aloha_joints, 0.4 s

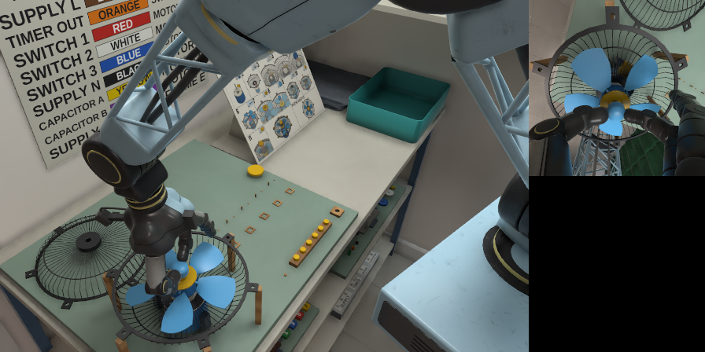R joints -78 39 -40 112 26 48 72, 462 404 166, -4 -15 -99, 67 -74 9, 22, tips 0 -25 157, 30 95 176, 0 21 160, -30 95 176. Torso joints 596. Base. Camera 0 584 763, 61 -49 -63, -61 -79 2
[-1.365, 0.676, -0.698, 1.952, 0.453, 0.837, 1.261, 0.14, 0.000, -0.025, 0.157, 0.030, 0.095, 0.176, 0.000, 0.021, 0.160, -0.030, 0.095, 0.176, 0.596, 0.000, 0.000, 0.000]

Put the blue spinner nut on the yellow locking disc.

[-1.391, 0.737, -0.828, 1.947, 0.702, 0.960, 1.890, 0.05, 0.000, -0.012, 0.149, 0.030, 0.095, 0.176, 0.000, 0.003, 0.151, -0.030, 0.095, 0.176, 0.596, 0.000, 0.000, 0.000]
